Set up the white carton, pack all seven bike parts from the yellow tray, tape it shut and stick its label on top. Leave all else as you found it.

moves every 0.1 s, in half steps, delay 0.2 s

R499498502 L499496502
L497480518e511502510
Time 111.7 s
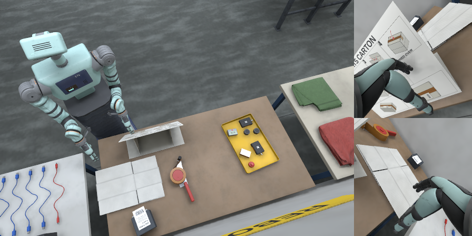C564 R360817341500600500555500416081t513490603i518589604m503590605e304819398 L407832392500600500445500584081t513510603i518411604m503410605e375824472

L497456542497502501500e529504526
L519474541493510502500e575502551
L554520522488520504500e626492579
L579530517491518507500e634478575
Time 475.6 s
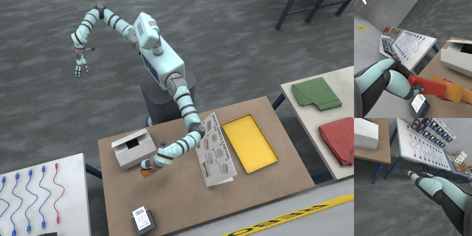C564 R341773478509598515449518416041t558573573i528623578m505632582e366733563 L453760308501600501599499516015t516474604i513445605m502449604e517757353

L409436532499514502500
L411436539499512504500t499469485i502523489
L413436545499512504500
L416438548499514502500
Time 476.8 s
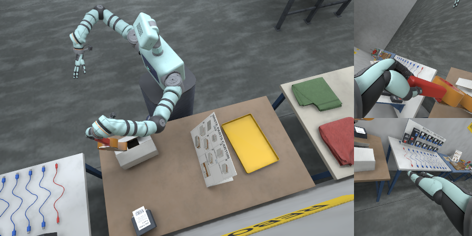C564 R345768466527596489443507418041t558573573i528623578m505632582e365734562 L397725340501600500599499486016t511475604i513446604m502447605e465732356

R516480463471512481500 L446472589500514500500
R516480461471512481500 L451476593502514501500
R517478459471512481500 L455482598501514503500
R519480460472512479500 L460492602501514503500
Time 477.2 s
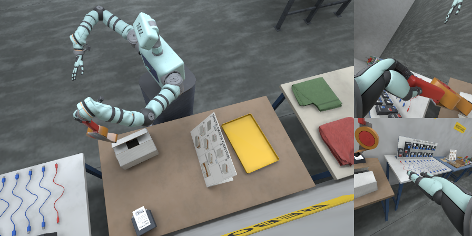C564 R348763457540585466436499423041t558573573i528623578m505632582e364735562 L383719359501600500597499476016t511475604i513446604m502447605e454727364

R518480462472512479500 L467500601500516500500
R519480460471512481500e493506491 L472508603502516501500
R519480460471512481500e492504488 L479516603502514501500t503469485i503523490
R519480460472510479500 L486522601502514501500
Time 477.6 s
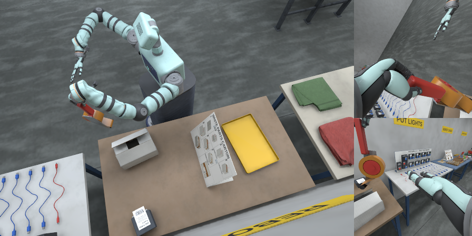C564 R352759447548568445428494430041t558573573i528623578m505632582e363737560 L374720382501600500594499465016t510475604i513446604m502447605e446728369

R516482461473510481500 L492522595501512503500
R513488477483508489500 L497512559502508501500i498517493m501512495
R509494493 L502500518t508469485i497514494m500513494
Lt510469486m500514494
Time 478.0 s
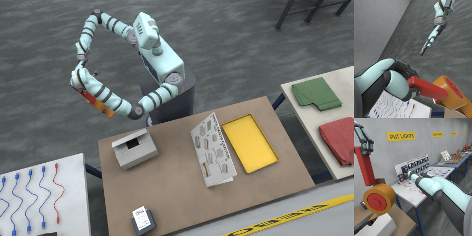C564 R355755439552550431423492437042t558573573i528623578m505632582e361738558 L371725401500600499590500457015t506475603i521449604m504445605e441731372

hold
Lt511469485i497516493
hold
R504496500 L506494500
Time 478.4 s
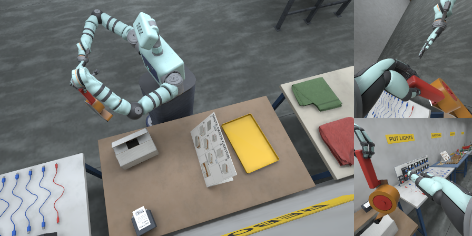C564 R355755439552550430423492437042t558573573i528623578m505632582e361738558 L371725401500600500590500457016t508475603i520448605m503445605e441731372

L509494499
hold
Lt509468485i497518492m501512495
L504496500
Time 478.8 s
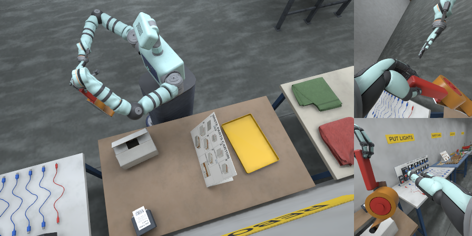C564 R355755439552550430423492437042t558573573i528623578m505632582e361738557 L371725401500600500590500457016t510475604i520447605m503446605e441731372

R504496500
R507494494497502497500 L504500518500502500500
R513488477485508488500 L504516559500508500500e479518511
R518484462475510482500 L503528584502512501500
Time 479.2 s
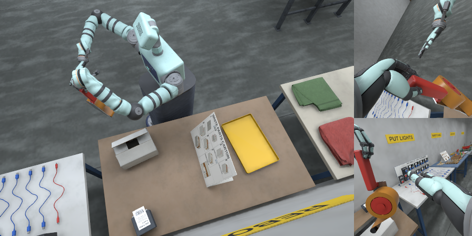C564 R355755438552549430422492438042t558573573i528623578m505632582e360738557 L371726402500600500590500456016t511475604i521447605m504446605e441732372

R522482457473510481500 L502528582502512501500t509468485i496519492
R522480457473510481500 L500518562500508500500
R520480456472512479500 L503506531
R520480456470514478500 Lt505468484i499521490
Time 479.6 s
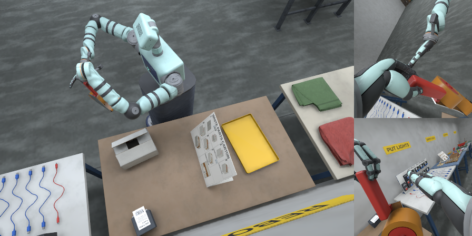C564 R359751429551527419417493445042t558573573i528623578m505632582e356748550 L371733419500600499586499449016t515475604i518446605m504448605e436736375

R520480456469514480500
R518482464475512482500
R510490480487506489500 Lt500469485i500523490m500508497
hold
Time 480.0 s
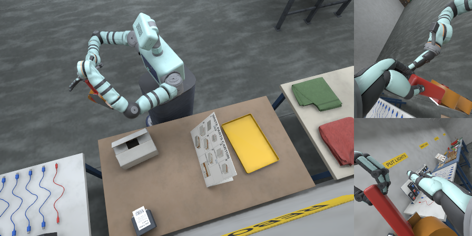C564 R362747420546501411411496454042t558573573i528623578m505632582e353773537 L371733420500600500586499449015t518475604i516445605m504449604e436736375

hold
Li494520491m500510495
Li493518492
hold
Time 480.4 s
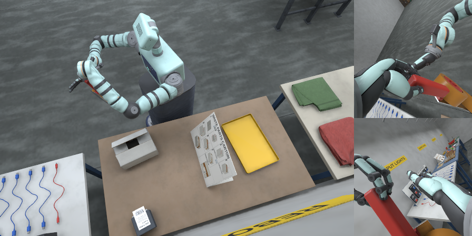C564 R362746419545499411411496455042t558573573i528623578m505632582e353775536 L371733420500600500586500449016t513475604i523447605m503446606e436736376

R503498497 Li497521491
R505498498
hold
hold
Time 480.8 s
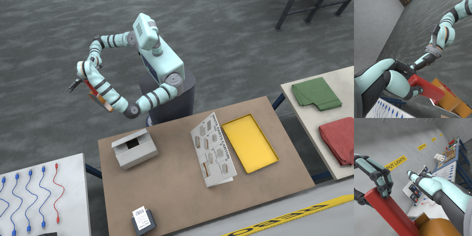C564 R362746419545499411411497455042t558573573i528623578m505632582e353775536 L371733420500600500586500449016t513475604i521447605m502447605e436736376

hold
Rt503497500i494495506m499494507
Rt508497493i492491510m499485515
Rt508496492i493494508m499485514
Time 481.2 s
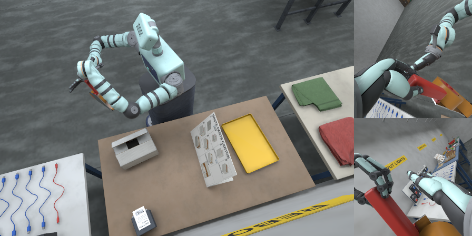C564 R363746419545499411411497455041t558573573i527622579m505631583e353775536 L371733420500600500586500449016t513475604i521446605m502447605e436736375

Rt522484492i495485512m499484513
Rt527474492i498485511m499482511
Rt525472492i501484510m498482509
Rt518469488i502483508m499481508
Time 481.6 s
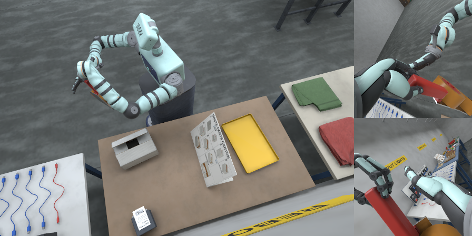C564 R363746419545499411411497455037t579559565i519606594m503610601e353775536 L371733420500600500586500449016t514475604i521447605m502447605e436736376

Rt512471488i501484507m499481506
Rt509469487i500485505m500480504
Rt505466485i499486504m500480502 Lt506469485i495522490
Rt501471486i499486503m501480500
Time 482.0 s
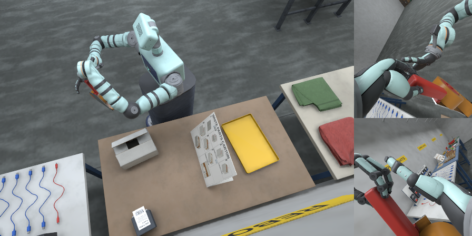C564 R362746419545499411411497455050t599524551i521587603m502586610e353775536 L371733420500600500586500449016t514475604i521447605m502447605e436736376

Ri499487502m501481499
Ri499487502m501481497
Ri499487501m501483495
Ri499487500 Lt505467484i492521489m502512494
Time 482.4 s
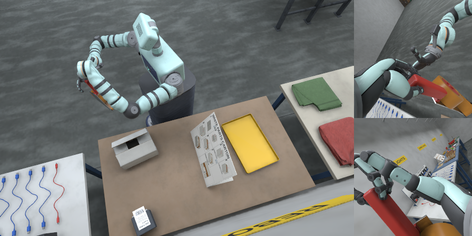C564 R363746419545499411411497455058t600496538i520571606m503562609e353775536 L371733420500600500586500449016t514476604i525448605m502447605e436736376

R504496501i499486499m500494498
Ri499487499
Lt505468484i499521490m500510495
Li501521491m500508497
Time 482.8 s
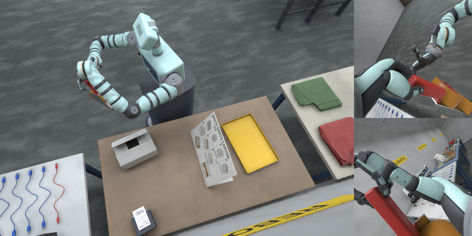C564 R362746419545499411411497455044t600495537i518554606m503550605e353775536 L371733420500600500586499449015t516476604i516447605m504449604e436736376

hold
R515498493502496494500
R533502480506486485500 Lt501468485i499522490
R545502470507482481500
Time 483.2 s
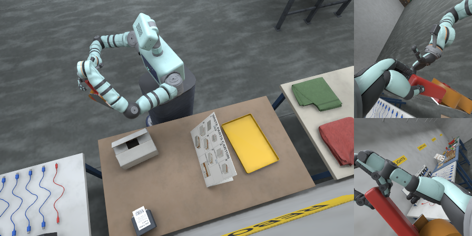C564 R364747418546499411411499454042t600495537i518550606m503550605e353774535 L371733420501600500586499449015t517475604i518446605m504449604e436736376

R549498465506488485500
R548496469503494492500
R543496476 Li495523489m500510495
R535494481e505520463
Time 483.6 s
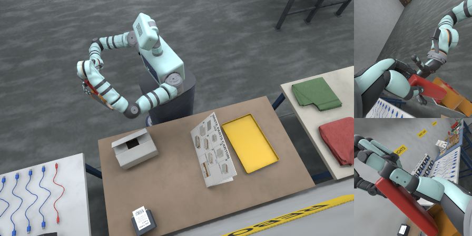C564 R373747412554497416416510446042t600495537i518550606m503550605e352774527 L371733420501600500586499449016t515475604i522447605m504447605e436736376

R526494486500500500500e507522469
R518496492e506516479
Re503508491
Rt501501496
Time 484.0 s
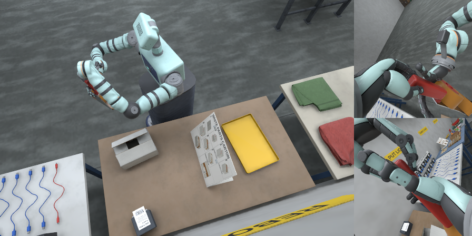C564 R379747408554497416417510446042t600495537i518550606m503550605e353778520 L371733420500600500586500449016t514476604i520447605m504448605e436736375

R502496501t501501498i500501499
Rt501501496
Rt500501498i499488495m501486492
Rt499500500i499484493m501484491
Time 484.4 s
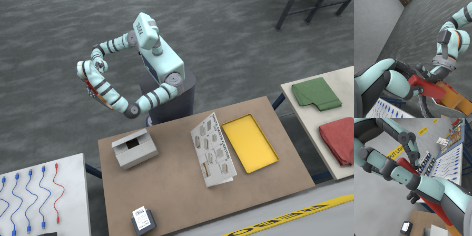C564 R379747408554497416417510446041t601496535i518550605m503550605e354779520 L371733420500600500586500449016t514476604i520447605m504448604e436736375

Rt500500499i499484492m501485490
Rt501502497i499490493m500487488
Ri499492493m500488487
Rt501502497i498493493m500490488
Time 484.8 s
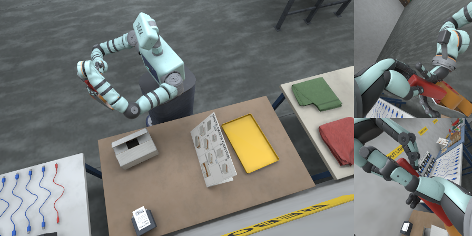C564 R379747408554497416417510446023t601497533i517533597m504532594e354779520 L371733420500600500586500449016t514476604i520447605m504448604e436736375

Rt501503497i498494493m500494490
Rt501503498i499496494m500497492
Rt500502501m500499494
Rt500501505m500500494
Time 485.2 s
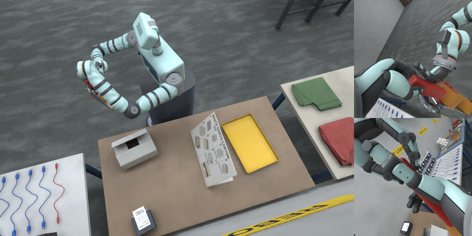C564 R379747408554497416417510446010t602501529i515525588m504522579e354779520 L371733420500600500586500449016t514476604i520447605m504448604e436736375

hold
hold
Rt495489509i501502498m500502495
Rt492486513
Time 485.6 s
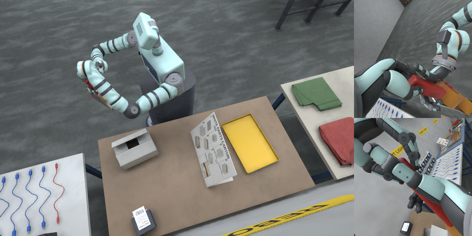C564 R379747408554497416417510446009t602502534i515525587m504522574e354779520 L371733420500600500586500449016t514476604i520447605m504448604e436736375

Rt491486514i501501498m500502495
Rt496494502m500502495
Rt500499495i500501499m500502495
Rt502501496i500501499m500502495
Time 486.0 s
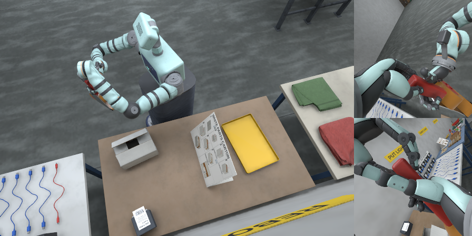C564 R379747408554497416417510446025t594487547i516526585m504524567e354779520 L371733420500600500586499449016t514476604i520447605m504448605e436736375

Rt503503498i501501499m500502495
hold
hold
Rt503505493i499498493m500503496
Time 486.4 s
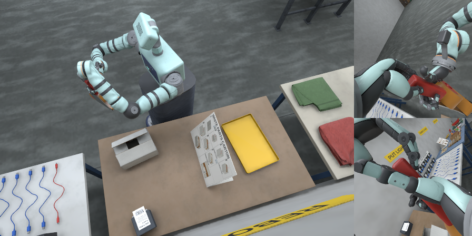C564 R379747408554497416417510446023t598492544i517527583m504527561e354779520 L371733420500600500586500449016t514476604i520447605m504448604e436736375

Rt504507488
Rt503506488m501504497
Rt502503491m501504497
Rt500499495
Rt500499497m500503496
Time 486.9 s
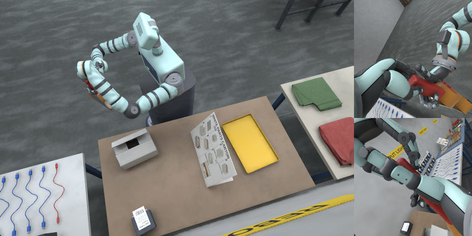C564 R379747408554497416417510446016t601499532i516526577m505529559e354779520 L371733420500600500586500449016t514476604i520447605m504448604e436736375

Rt498496503m499503496
hold
Li497524488m500509496
hold
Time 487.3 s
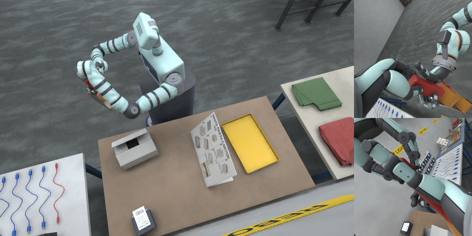C564 R379747408554497416417510446019t601497531i516526577m504531557e354779520 L371733420500600500586500449016t514476604i520447605m504448604e436736375

Lt505467484i498523489m500509497
Li500521490
Rt500500506i500500495m501504497
Rt501503503i500499494
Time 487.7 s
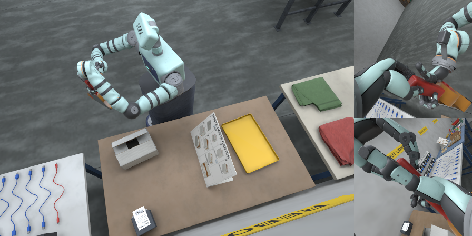C564 R379747408554497416417510446020t600495533i516526577m504530557e354778520 L371733420500600500586500449016t514476604i516447605m504448604e436736375

Rt502506500 Lt504467484i498523489
Rt501503498m501503496
Rt500501496m500503495
Rt499496497
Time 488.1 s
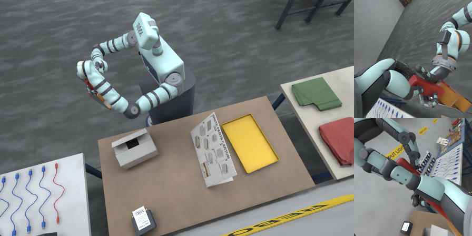C564 R379747408554497416417510446016t601499535i516526572m505531557e354779520 L371733420500600500586500449016t514476604i518447605m504448605e436736375

Rt499496496 Li500522490
hold
hold
Lt504468484i502521491m501509496
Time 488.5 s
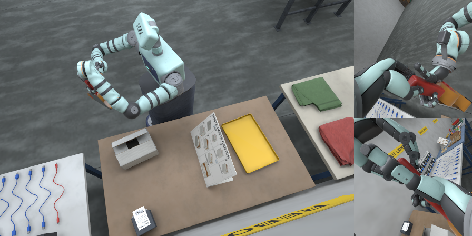C564 R379747408554497416417510446019t601497531i516525572m505530556e354778520 L371733420500600500586500449016t514476604i516447605m504448605e436736375

L504494500500500500500
hold
Lt503468484i504519492
Rt499499510i500501495m500504497
Rt498499514m500504498 Li501521491
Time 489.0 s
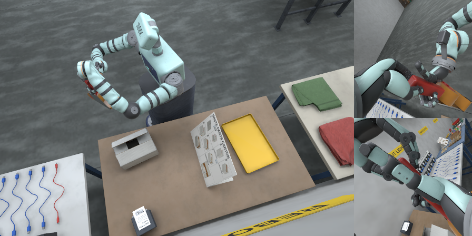C564 R379747408555497416417510445020t601496530i516525572m505530556e353778520 L371733420500600500586500449016t514475604i516447605m504448604e436736375

Rt497500513 Li497523489m500509497
Rt497498508
Rt498499502m500503495
Rt501501495
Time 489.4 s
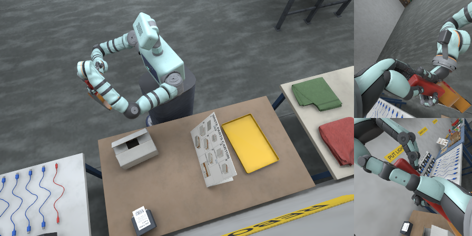C564 R379747408554497416416510446022t598495545i516527567m505532557e354779520 L371733420500600500586500449016t514476604i519447605m505447605e436736375

Rt503502492m500502494
hold
hold
Rt500499498m500504497
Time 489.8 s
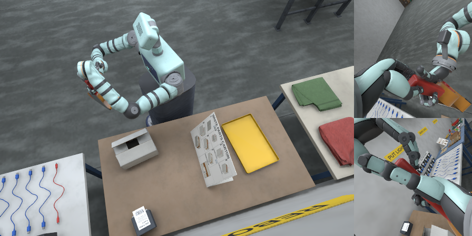C564 R379747408554497416416510446021t600496539i516527567m504531556e354779520 L371733420500600500586500449016t514475604i518447605m505447605e436736375

hold
hold
Rt499498499 L504498501t501483494i499512496m500505498
Rm501503496 Lt501500500i500501500m500501500
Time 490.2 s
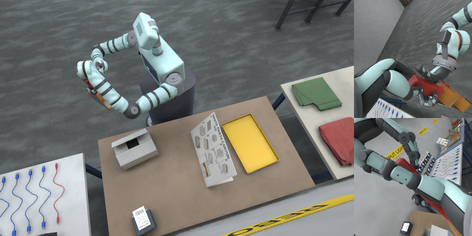C564 R379747408554497416416510446021t600496537i516527567m504532557e354779520 L371733420500600500586500449016t514475604i518447605m505447605e436736375

Rt499498500m501503495 Lt500501500i500499500m500499500
Lt500501500i500498500m500498500
L504496500t500501500i500498500m500497500
Lt500502500i500498500m500497500
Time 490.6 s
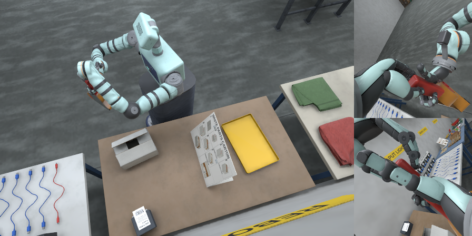C564 R379747408554496416417510446024t599493537i516527567m505531556e354779520 L371733420500600500586500449020t515478605i519445605m505446605e436736375

Lt499508500i500491500m500492500
Lt499512500i499485500m499487500
Lt499515500i499483500m499484500
Li499490500
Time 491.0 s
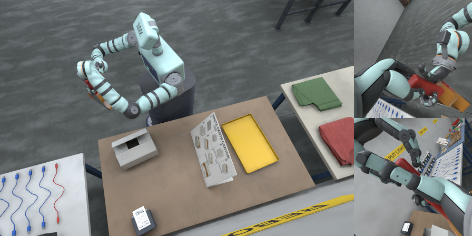C564 R379747408554496416417510446024t599493537i516527567m505531556e354779520 L371733420500600500586500449035t514484605i518436605m505438605e436736375

Lm499494500
hold
hold
hold
L504496501
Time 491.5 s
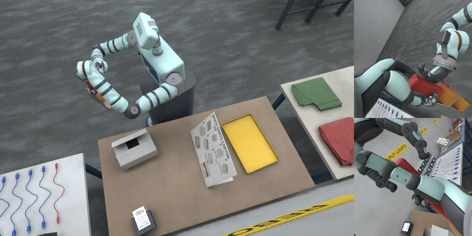C564 R379747408554496416417510446024t599493537i516527567m505531556e354779520 L371733420500600500586500449056t513495605i518426605m504427605e436736375

hold
L504494501
hold
L504494501
L504492501
L504488501
L504484501
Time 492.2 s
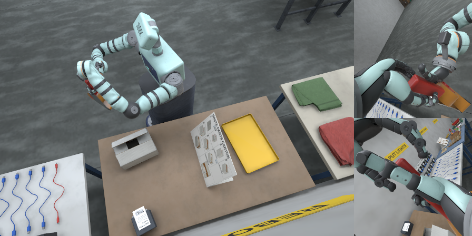C564 R379747408554496416417510446024t599493537i516527567m505531556e354779520 L371732420500600500586500449056t513495605i518426605m504427605e436735376

L504474501
L504458500e494478517
L504446500
L504440501
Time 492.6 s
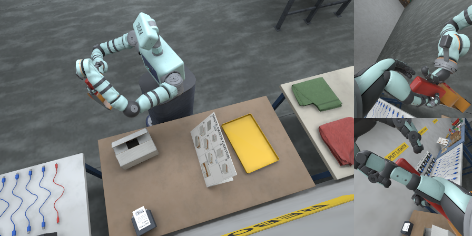C564 R379747408554496416417510446024t599493537i516527567m505531556e354779520 L371728420500600500586500449056t513495605i517426605m504427605e435731378

L504452501
L504476501
hold
hold
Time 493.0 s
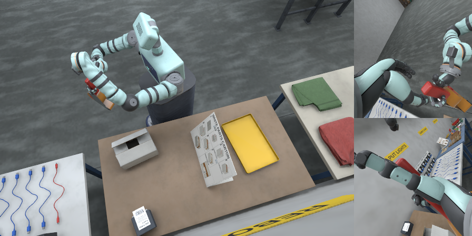C564 R379747408554496416417510446024t599493537i516527567m505531556e354779520 L371717420500600500586500449056t513495605i517426605m504427605e435724382

Rt498500510i500502495m499503497
Rt495499519i500501495m499504496
Rt495499516m499503496
Rt498499505i500500499
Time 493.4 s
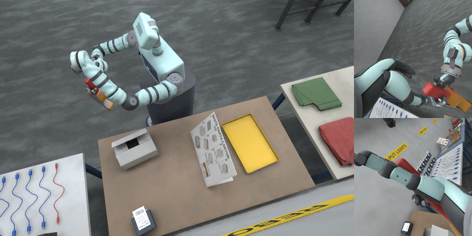C564 R379747408554496416417510446025t598493541i516528564m504531557e354779520 L371717420500600500586500449056t513495605i517426605m504427605e435724382

Rt502499493i500500501m501503495
Rt504501489i500500502m502503495
Rt503503491i500500502m503503494
hold
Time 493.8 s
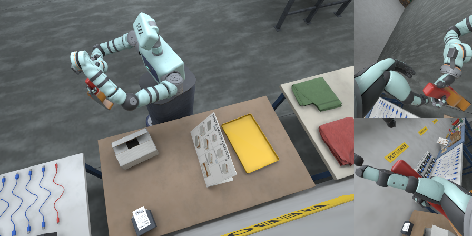C564 R379747408554496416417510446025t596493549i516528564m504531556e354779520 L371717420500600500586500449056t513495605i517426605m504427605e435724381

hold
Rt493498518i500501494m498504497
Rt489497525m497504497
Rt491498520m497504497
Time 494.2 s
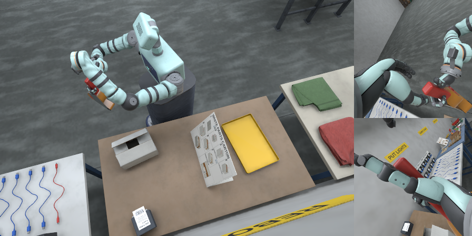C564 R379747408554496416417510446022t599495542i516529565m506531556e354779520 L371717420500600500586500449056t513495605i517426605m504427605e435724381

Rt499501503i500499499
Rt505504491i500499501m500503496
Rt507505488i500499502m502503495
Rt505505491i500500503m504502494
